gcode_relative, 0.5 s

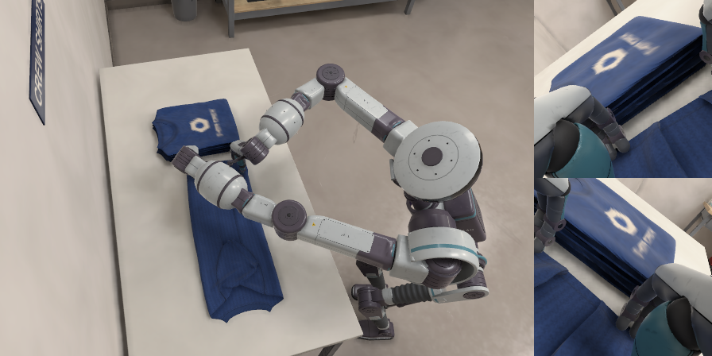R 776 -292 25, -1 0 -100, 45 -89 0, 41, tips 21 27 154, 30 88 155, 6 88 155. L 960 -240 24, 0 -1 -100, -28 96 -1, 40, tips 21 -28 154, 30 -88 155, 6 -88 155. Base. Camera 644 806 1509, 0 -57 -82, -99 -9 6

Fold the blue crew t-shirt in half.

T1 G91 G1 X-1.4 Y3.4 Z-0.3 A0.0 B0.0 C0.0 S8.2
T1 M100 (thumb) 1.9 25.8 -7.0
T1 M100 (index) 0.0 -16.3 -4.0
T1 M100 (middle) 0.2 -8.5 -2.4
T2 G91 G1 X-1.2 Y3.5 Z-0.2 A0.0 B0.0 C0.0 S13.8
T2 M100 (thumb) 2.0 -21.0 -5.5
T2 M100 (index) 0.0 13.8 -3.1
T2 M100 (middle) -0.9 7.1 -2.0
